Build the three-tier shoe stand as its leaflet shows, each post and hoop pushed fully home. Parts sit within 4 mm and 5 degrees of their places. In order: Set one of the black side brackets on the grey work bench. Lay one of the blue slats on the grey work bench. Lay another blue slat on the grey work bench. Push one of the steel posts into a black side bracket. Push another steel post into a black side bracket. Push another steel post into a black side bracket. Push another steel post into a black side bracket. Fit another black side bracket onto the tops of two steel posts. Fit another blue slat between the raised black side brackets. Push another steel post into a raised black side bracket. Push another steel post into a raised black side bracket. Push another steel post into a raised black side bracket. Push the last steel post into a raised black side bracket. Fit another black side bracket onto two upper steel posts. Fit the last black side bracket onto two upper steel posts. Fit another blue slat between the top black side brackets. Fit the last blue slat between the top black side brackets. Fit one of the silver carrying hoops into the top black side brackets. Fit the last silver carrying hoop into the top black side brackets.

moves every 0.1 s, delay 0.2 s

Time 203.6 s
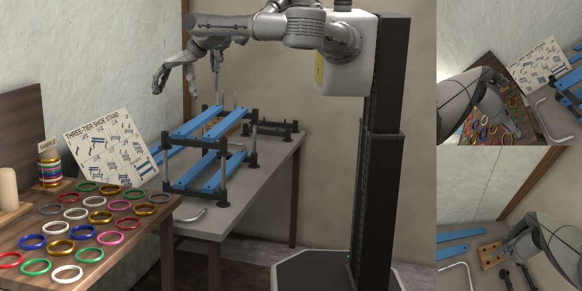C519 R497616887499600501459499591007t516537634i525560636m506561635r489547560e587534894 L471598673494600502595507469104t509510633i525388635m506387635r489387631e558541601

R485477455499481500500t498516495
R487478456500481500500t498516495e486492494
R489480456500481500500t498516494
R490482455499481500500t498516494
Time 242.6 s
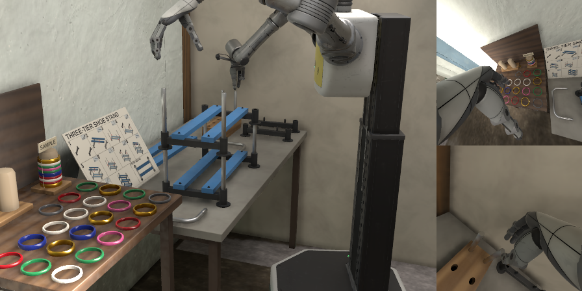C519 R524650950500600500523500597032t515527634i526574635m506575635r489544571e587548897 L475561644514599504596486525104t509510633i525388635m506387635r489387631e563530602

R501499499
R501499498
R501499497
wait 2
R501500499
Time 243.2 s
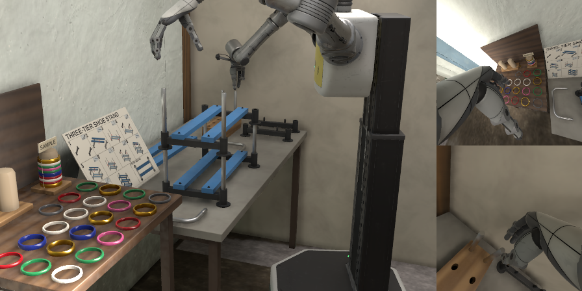C519 R524650950500600500523500597032t515527634i526574635m506575635r489544571e587548897 L475561644514599504596486525104t509510633i525388635m506387635r489387631e563530602

R501508499
R501518499
R500527499
R500532499
R501533499
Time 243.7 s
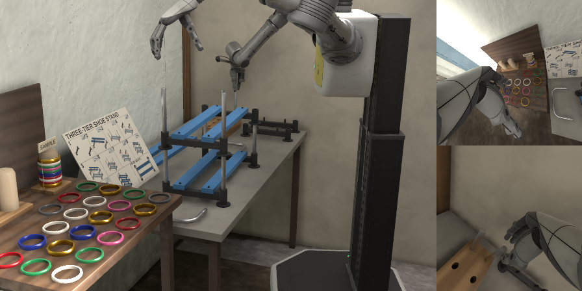C519 R524656949500600500523500597032t515527634i526574635m506575635r489544571e584552897 L475561644514599504596486525104t509510633i525388635m506387635r489387631e563530602

R501532498
R501528498500500500500
R501524498e486518497
R501518499e488512496
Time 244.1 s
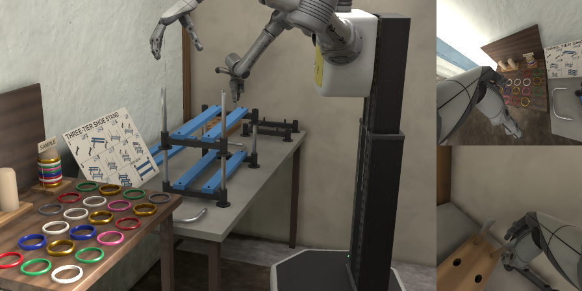C519 R524670949500600500523500597032t515527634i526574635m506575635r489544571e579561896 L475561644514599504596486525104t509510633i525388635m506387635r489387631e563530602

R501513499
R501506499
R501501499
hold
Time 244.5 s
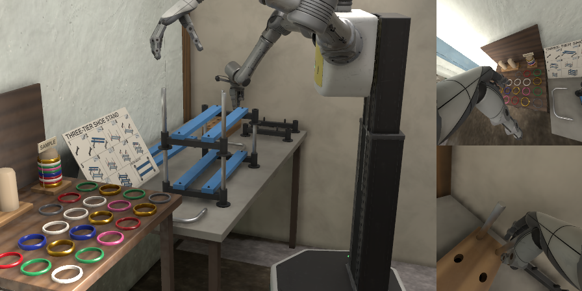C519 R524678949500600500523500597032t515527634i526574635m506575635r489544571e576565895 L475561644514599504596486525104t509510633i525388635m506387635r489387631e563530602

Rt500501500i500499500m500498500
Rt501504500i500496500m500495500
Ri500496500
Rt501504500i500495500m500495500
Rt501503500i500495500m500495500
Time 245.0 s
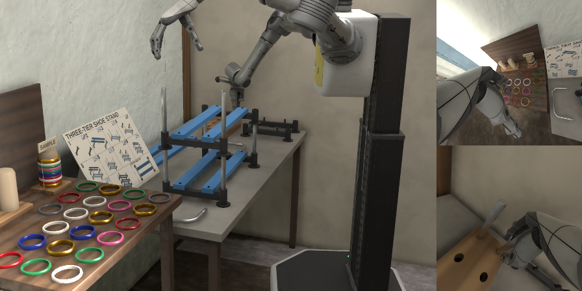C519 R524678949500600500523500597027t515529634i526572635m506572635r489544571e576565895 L475561644514599504596486525104t509510633i525388635m506387635r489387631e563530602

Rt500503500i500495500m500495500
Rt500503500i500495500m500495500
Rt500503500i500495500m500495500
Rt501503500i500495500m500495500
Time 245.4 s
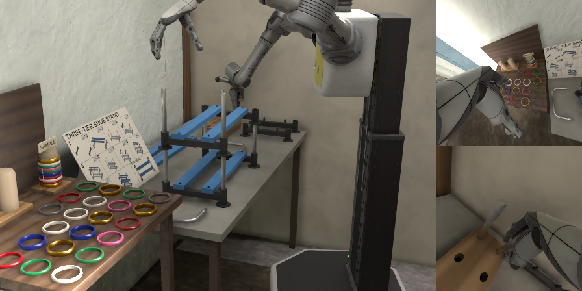C519 R524678949500600500523500597016t516534634i526565635m506565635r489544571e576565895 L475561644514599504596486525104t509510633i525388635m506387635r489387631e563530602

Rt501503500i500495500m500495500
Rt500499500i500495500m501500500
Rt500504499i499498499m500498499
Rt501511497i499497498m500495497r500500497
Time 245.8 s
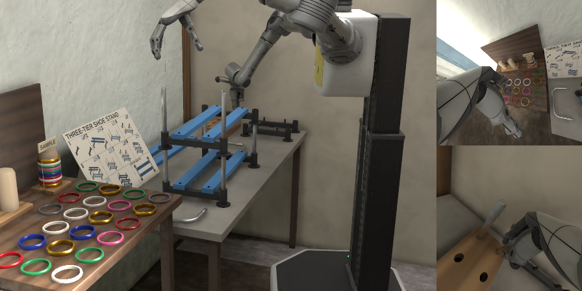C519 R524678949500600500523500597010t516535634i526561636m506561636r489544571e576565895 L475561644514599504596486525104t509510633i525388635m506387635r489387631e563530602

Rt501513496i499497498
R501498499t501511496i499496498r500500497
R501490500t501511497i499494498m499494497r500500497
R501481500t501510497r500500497
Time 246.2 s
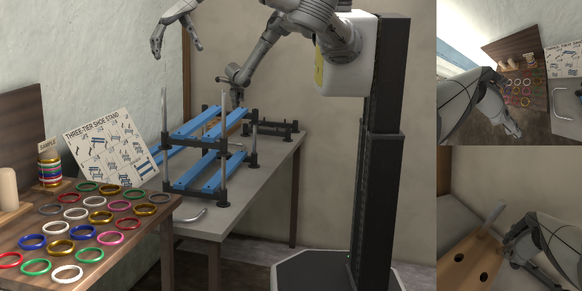C519 R524678949500600500523500597008t516537634i526561635m507561635r489544569e576565895 L475561644514599504596486525104t509510633i525388635m506387635r489387631e563530602

R501476499t501511497r500500497
R501474499t501512497i498494498m500493497r500500497
R501476499t501513496r500501497
R500480499t501513496r500501497
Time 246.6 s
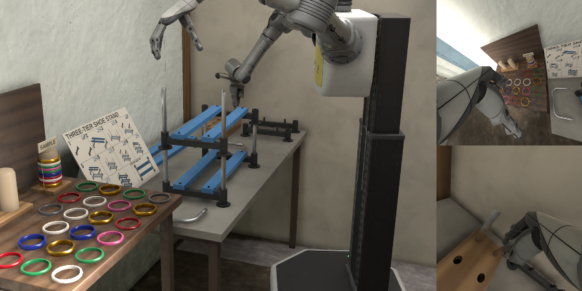C519 R524669949500600500523500597008t516537634i526560635m506561635r489544565e579559896 L475561644514599504596486525104t509510633i525388635m506387635r489387631e563530602

R500489500t501512496
R501496500t501512496i499493498r500501498
Rt501512496
Rt501512496r500501499
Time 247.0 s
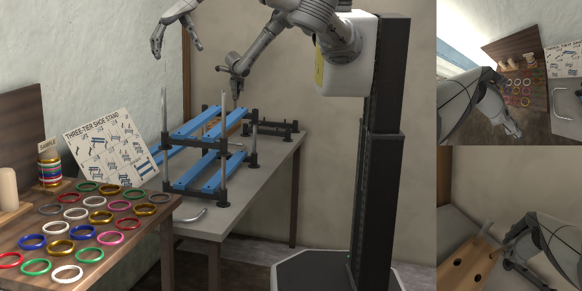C519 R524665949500600500523500597008t516537634i526560635m507561635r489545561e581556897 L475561644514599504596486525104t509510633i525388635m506387635r489387631e563530602

R501497497t501512496
R497494488500497500500t500510497i498495498m500494497
R492491477500494500500t500510497
R488490465500490500500t500510497m500494498
